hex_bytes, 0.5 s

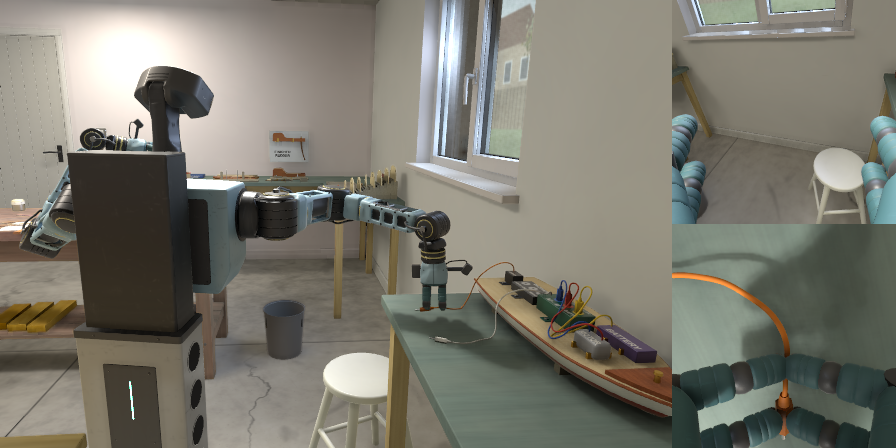R 256 452 1038, 9 100 -2, -23 0 -97, 0, tips 19 -5 109, 19 7 109, -19 9 107, -19 -9 107. L -508 106 1398, 88 23 42, 41 10 -91, 112, tips 19 66 131, 19 -66 131, -19 -66 131, -19 66 131. Camera 476, 0 22 98, 100 -2 0

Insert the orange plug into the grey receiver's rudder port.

C9C79156E7F0C3F802FFD80083C7BF8007A67958007AD7AA80084E7B0800800800800800800000800800800800800800800800800800800800
